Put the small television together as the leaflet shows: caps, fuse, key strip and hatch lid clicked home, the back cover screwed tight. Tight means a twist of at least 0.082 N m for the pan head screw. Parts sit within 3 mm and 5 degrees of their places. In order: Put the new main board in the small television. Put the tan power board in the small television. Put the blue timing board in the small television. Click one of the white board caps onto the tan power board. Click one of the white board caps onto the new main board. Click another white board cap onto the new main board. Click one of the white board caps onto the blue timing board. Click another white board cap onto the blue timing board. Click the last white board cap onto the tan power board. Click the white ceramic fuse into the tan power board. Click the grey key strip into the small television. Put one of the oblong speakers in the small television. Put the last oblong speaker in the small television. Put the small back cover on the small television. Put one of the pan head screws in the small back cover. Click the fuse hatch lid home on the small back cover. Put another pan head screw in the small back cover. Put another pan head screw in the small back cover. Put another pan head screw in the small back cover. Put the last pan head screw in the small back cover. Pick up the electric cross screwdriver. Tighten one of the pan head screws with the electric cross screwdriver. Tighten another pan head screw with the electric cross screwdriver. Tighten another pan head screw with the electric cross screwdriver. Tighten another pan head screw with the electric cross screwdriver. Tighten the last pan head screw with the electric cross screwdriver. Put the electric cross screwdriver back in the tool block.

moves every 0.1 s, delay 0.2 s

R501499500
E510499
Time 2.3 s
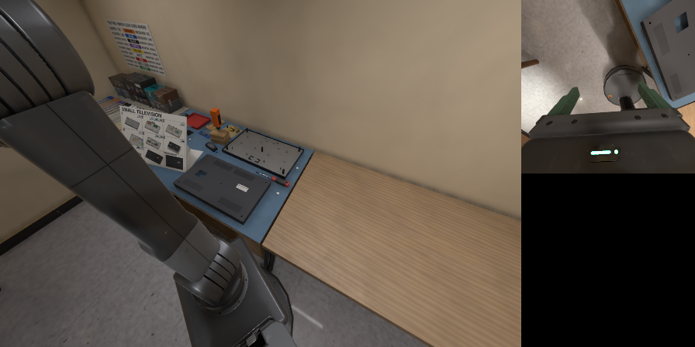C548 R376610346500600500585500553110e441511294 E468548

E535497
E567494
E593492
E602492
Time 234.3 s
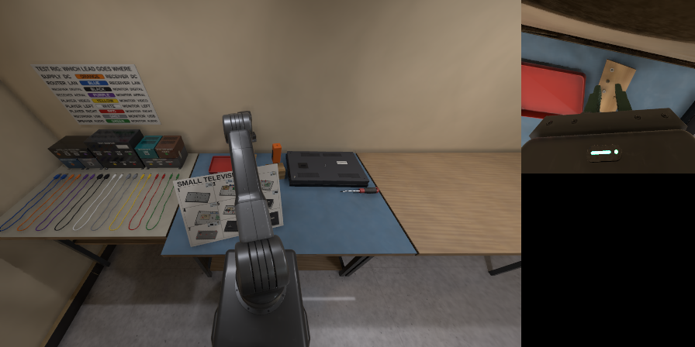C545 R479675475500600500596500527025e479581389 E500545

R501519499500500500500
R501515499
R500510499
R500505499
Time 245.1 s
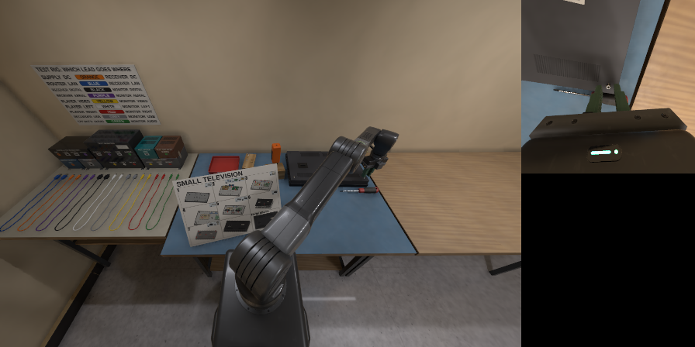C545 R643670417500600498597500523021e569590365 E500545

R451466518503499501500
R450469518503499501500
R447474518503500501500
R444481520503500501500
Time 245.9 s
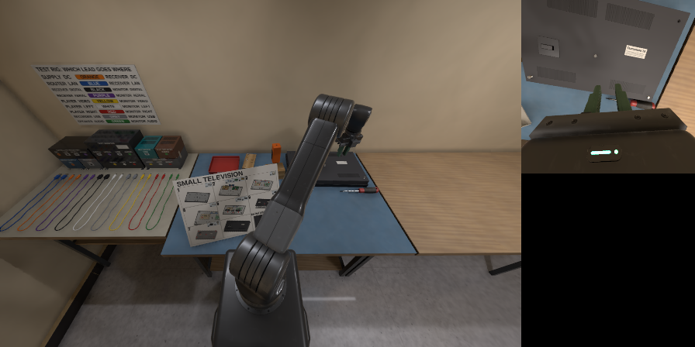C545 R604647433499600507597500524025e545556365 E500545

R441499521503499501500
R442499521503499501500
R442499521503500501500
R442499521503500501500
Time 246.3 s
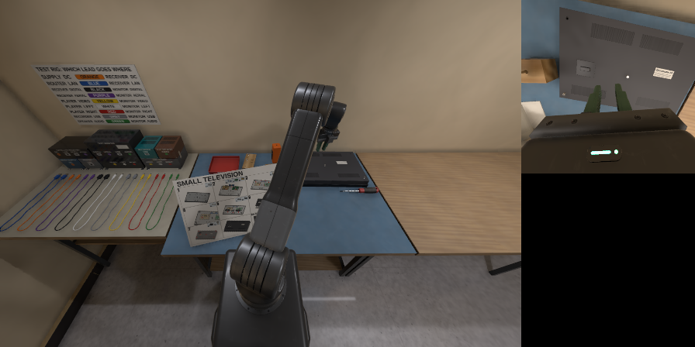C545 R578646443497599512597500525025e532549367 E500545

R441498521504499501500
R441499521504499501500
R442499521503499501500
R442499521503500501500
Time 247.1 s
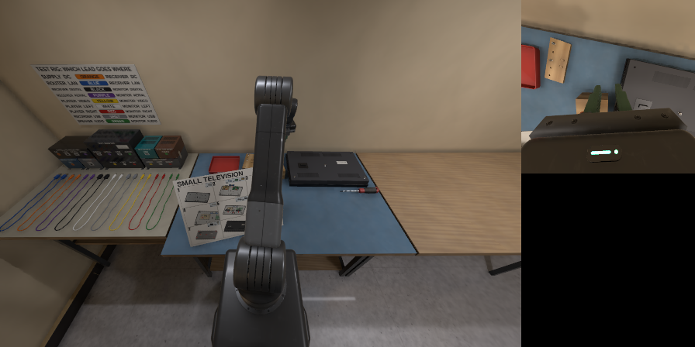C545 R527646463494598521597500526025e506547371 E500545

R446516520504500501500
R449524518504500501500
R454533517504499501500
R460539514504499501500
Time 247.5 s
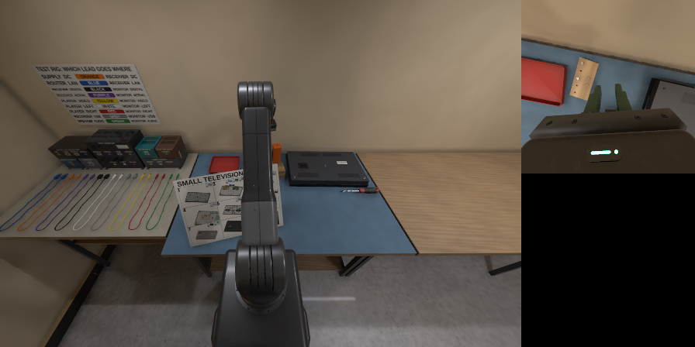C545 R502650473493596526596500527025e494552376 E500545

R468538511504500502500
R476533508
R485523505502500501500
R492513503
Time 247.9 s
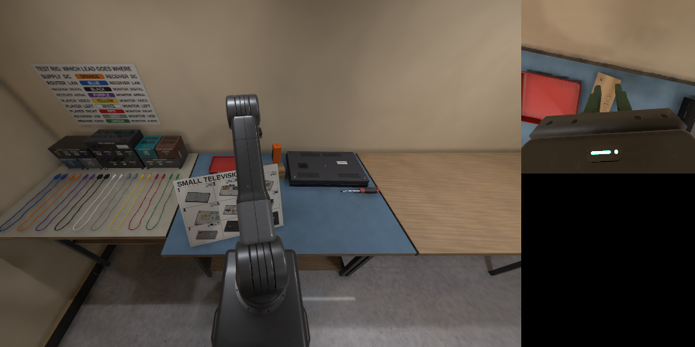C545 R484666480491595531596500527025e485563382 E500545

R497505501
hold
hold
hold
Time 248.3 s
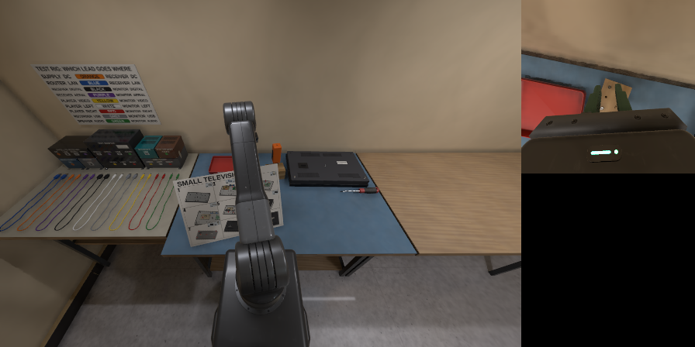C545 R479674482491594532596500527025e482569384 E500545

hold
hold
R502499499
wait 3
R501503499501499500500
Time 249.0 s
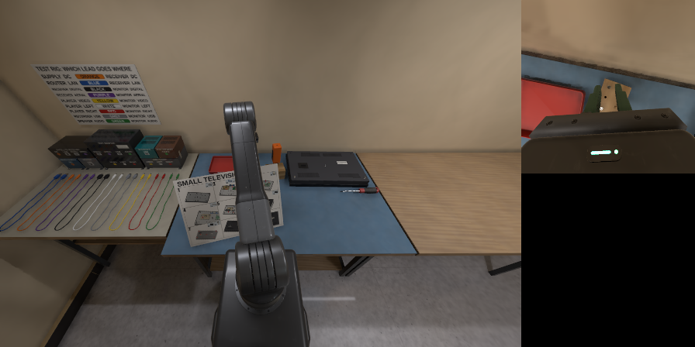C545 R480674482490594532596500527025e482569384 E500545

R501507499
R500514499
R500519499
R500519499
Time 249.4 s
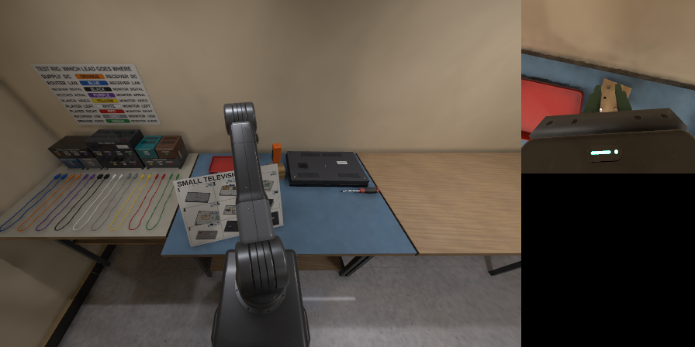C545 R480676482490594533596500528025e482569385 E500545

R501515500
R501509499
R500504499
R500501499
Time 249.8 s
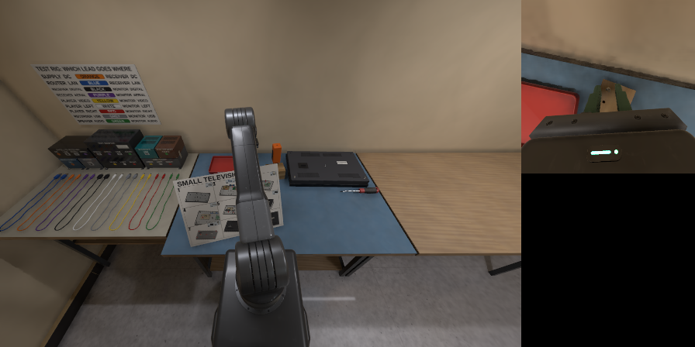C545 R480684482490594533596500528025e482575387 E500545

hold
R500499499500500500475
hold
hold
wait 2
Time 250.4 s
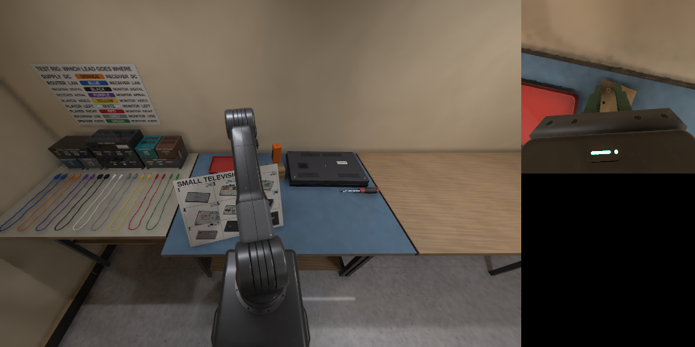C545 R480685482490594533596500528024e482575387 E500545

hold
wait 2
R501496499
R501491499
R500484499
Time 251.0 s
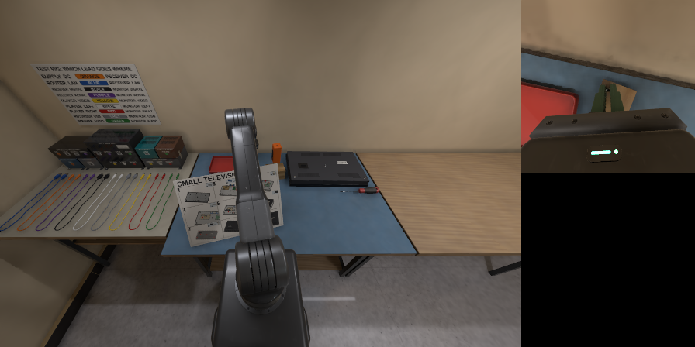C545 R480685482490594533596500528008e482575387 E500545

R500480499
R500483499
R501489499
R501494499
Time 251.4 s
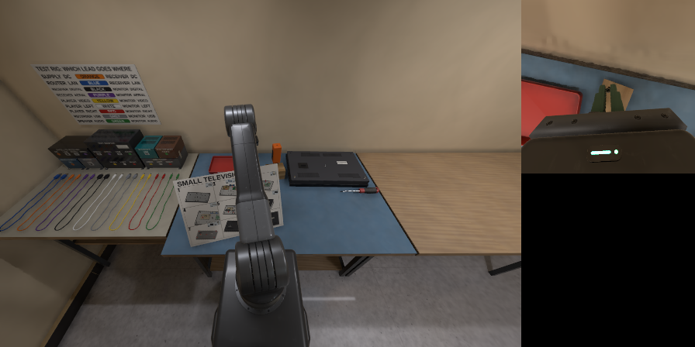C545 R480678482490594533596500528008e482572386 E500545

R500497499
hold
hold
R504494499
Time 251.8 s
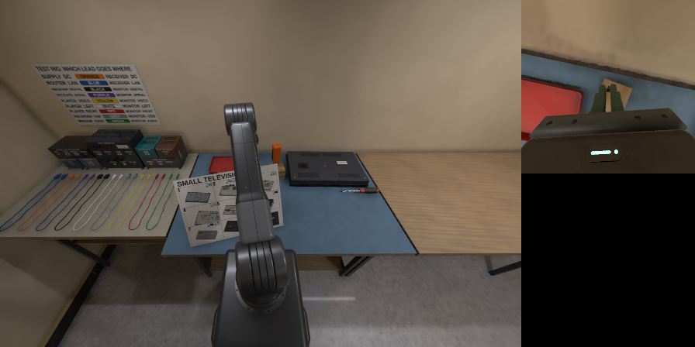C545 R480676482490594533596500528008e482570385 E500545

R508486499
R515474498500501500500
R522464497
R528454496
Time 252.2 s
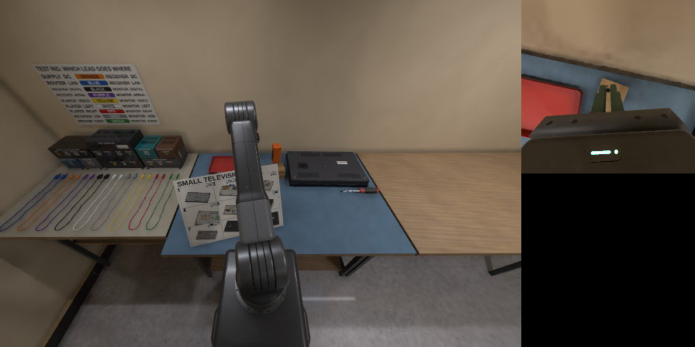C545 R482672482490594533596500528008e483568384 E500545

R533449496500501500500
R541453496
R549462495
R556476494500501500500
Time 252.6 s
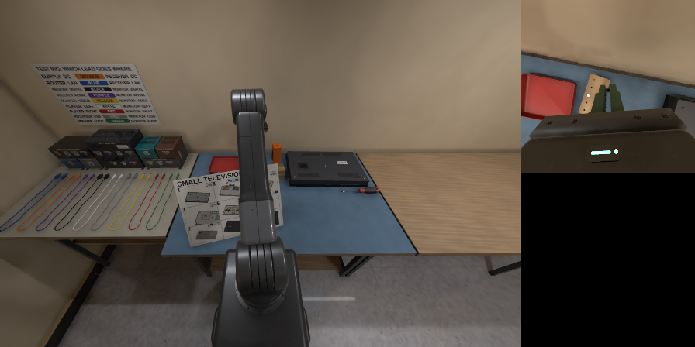C545 R495652481491594533596500527008e490557379 E500545

R560490494
R560507494
R557521494500501500500
R550534495
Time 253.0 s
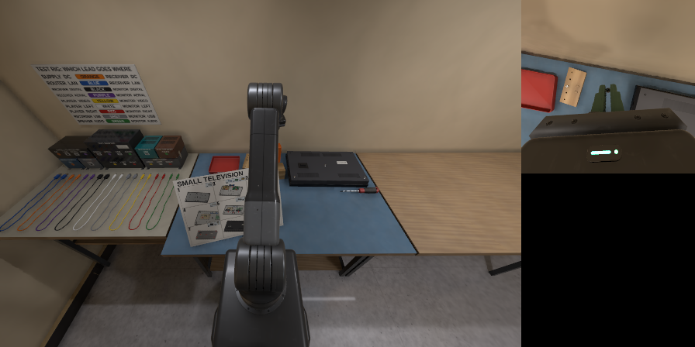C545 R520644478491594533597500526008e502552376 E500545

R542542496500501499500
R534542496
R527535497501501500500
R518524497
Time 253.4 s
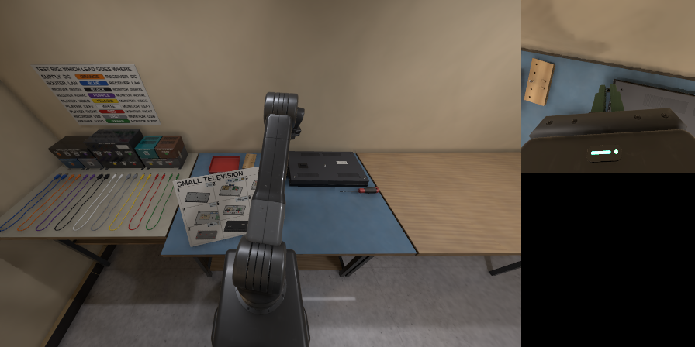C545 R543663476492594533597500525008e516563381 E500545

R510515498
R504506498
hold
hold
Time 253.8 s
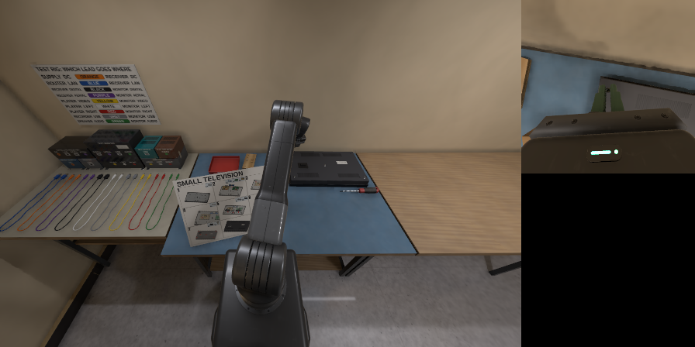C545 R549671475491594533597500524008e520567383 E500545

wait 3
R499499500
R498499500
hold
hold
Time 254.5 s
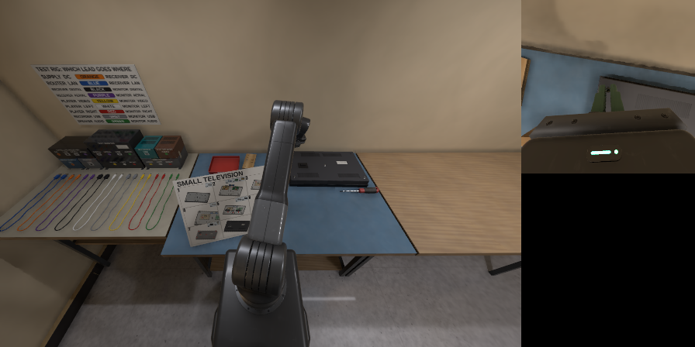C545 R549670476492594534597500524008e520568383 E500545

hold
R500502498
R500506497
R500508498
R499508499
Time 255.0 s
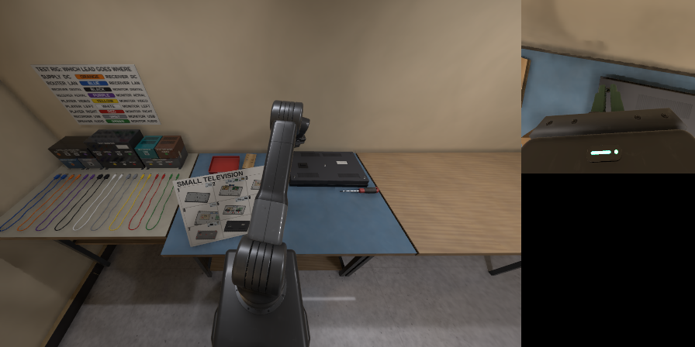C545 R548671475492594533597500524008e520568383 E500545

R499507499
R499506499
hold
R500500499500500499500
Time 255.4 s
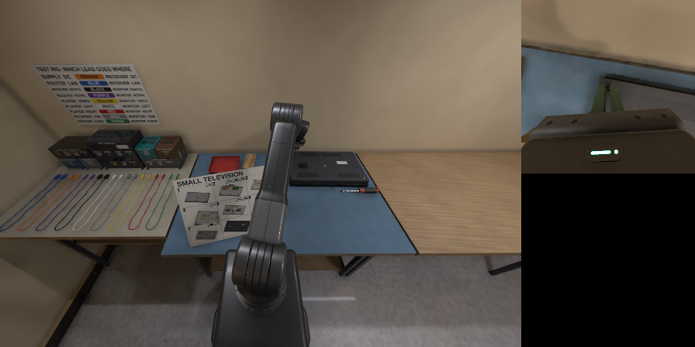C545 R548675475492594533597500524008e520570384 E500545

hold
hold
R500500499500500500515
R500500499500500500513
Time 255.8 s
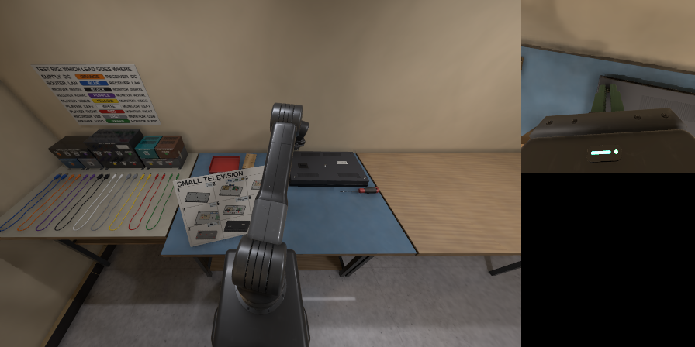C545 R548675475492594533597500524008e520570384 E500545

hold
hold
hold
hold
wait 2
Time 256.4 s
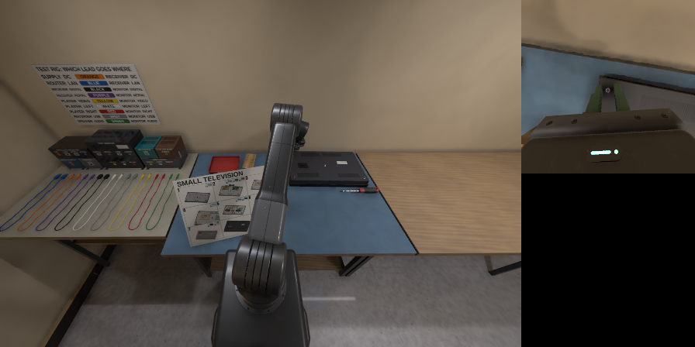C545 R548676475492594533597500524021e520570384 E500545

R499492499
R499484499500500500504
R494473498499500500500
R487464498498500499500
R473458497496500498500
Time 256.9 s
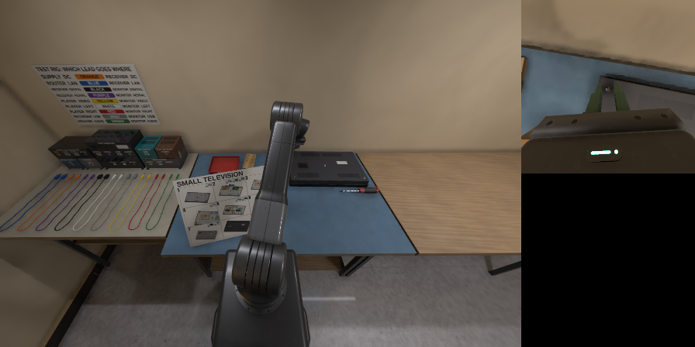C545 R547669475492594533597500524022e519566382 E500545

R459458495494500498500
R451460494493499498500
R450466493493499499500
R447488493493499499500
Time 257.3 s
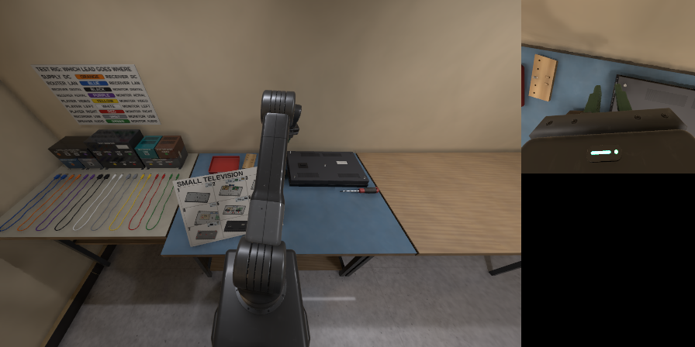C545 R534653474494596526597499524025e512558379 E500545

R445512493493499498500
R445529494493499498500
R447534494493499498500
R448534493493499498500
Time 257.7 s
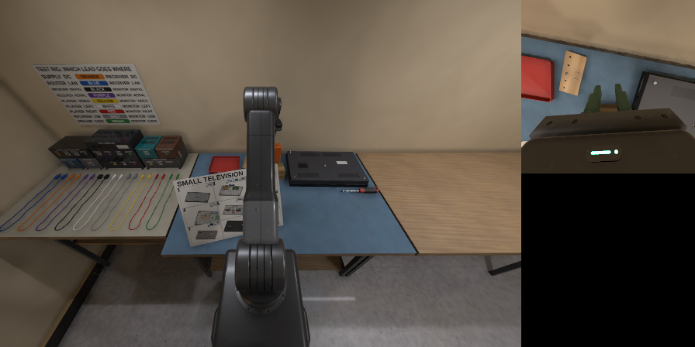C545 R511652472496599516597500526025e499555378 E500545

R449533493493499498500
R455531494494499499500
R463526495495499499500
R474517496496500499500
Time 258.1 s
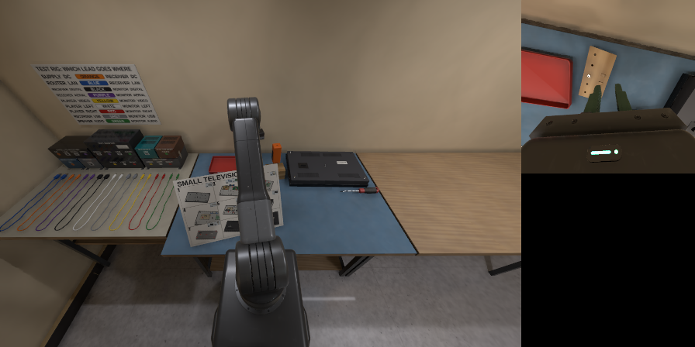C545 R488667469499600505596499527025e486565383 E500545

R484509497
R494504498
hold
hold
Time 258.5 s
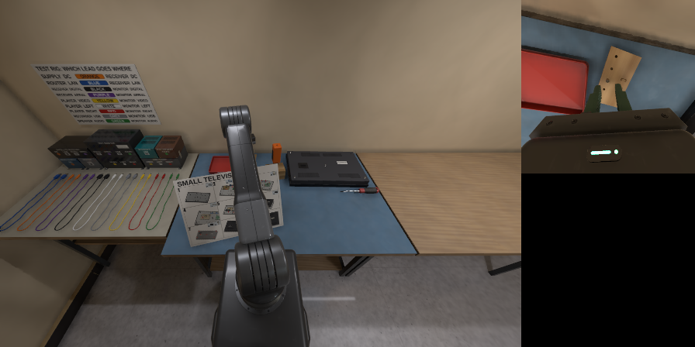C545 R478674468501600500596499527025e478572385 E500545

hold
hold
hold
R502499499
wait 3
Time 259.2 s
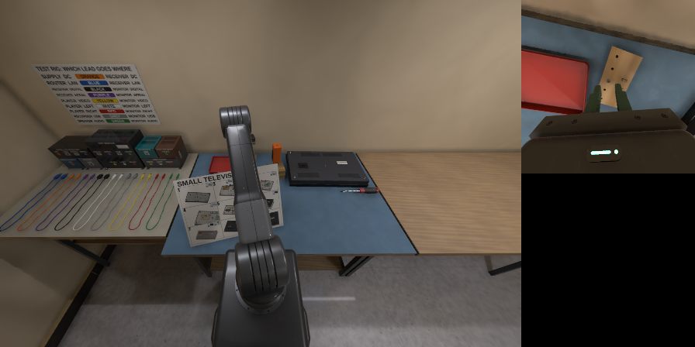C545 R478674468500600500596500527025e478573386 E500545

R500502499
R500507499
R500514499500499500500
R500518499
